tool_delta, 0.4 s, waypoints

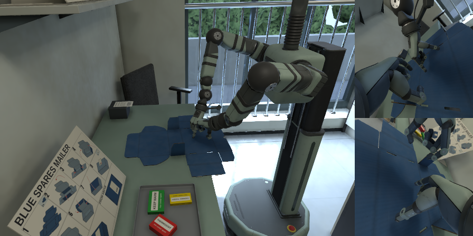R 98 661 1043, 7 100 3, -63 7 -78, 60, tips 13 -10 103, 14 87 104, 5 37 62, -9 34 55. L 110 608 946, -19 96 22, 58 29 -77, 31, tips 13 -9 91, 13 -69 92, 5 -37 63, -8 -34 56. Base. Camera 693, -1 48 88, 100 2 0

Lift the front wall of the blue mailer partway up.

R498511500496495443501t500500500i499502499m500500500r500500501 L578553500509497483501t500500500i500500500m501500500r500500500 B500500500
